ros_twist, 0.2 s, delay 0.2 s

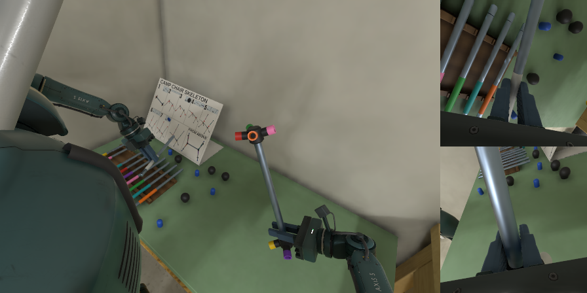R 496 -82 124, -24 87 -44, 97 24 -7, 18. L 367 397 129, 30 -43 -85, 42 -74 52, 11. Base. Camera 121 -186 677, 57 55 -61, 74 -67 8

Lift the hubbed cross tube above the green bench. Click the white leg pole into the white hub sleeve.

right_twist: {linear: {x: -0.023, y: 0.087, z: 0.060}, angular: {x: 0.77, y: 0.09, z: -0.07}}
right_gripper: {position: 0.000}
left_twist: {linear: {x: 0.127, y: -0.225, z: 0.060}, angular: {x: -0.58, y: -0.26, z: 0.33}}
left_gripper: {position: 0.000}
cmd_vel: {linear: {x: 0.000, y: 0.000}, angular: {z: 0.00}}
